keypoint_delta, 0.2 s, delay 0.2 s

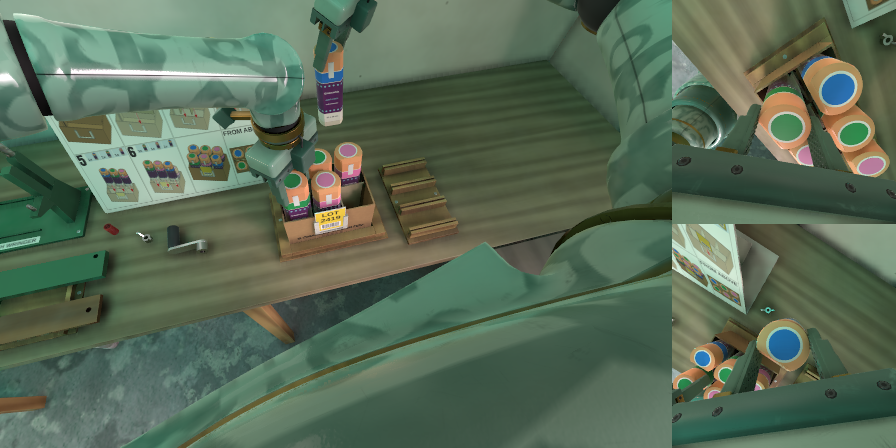R -12 308 521, -27 95 17, 53 0 85, 53. L -76 413 303, 1 100 -1, 51 0 86, 53. Base. Camera 584, 0 88 48, 100 0 0

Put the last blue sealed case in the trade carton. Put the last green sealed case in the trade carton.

R500500500503499503498499496 L500514500498501496502501504
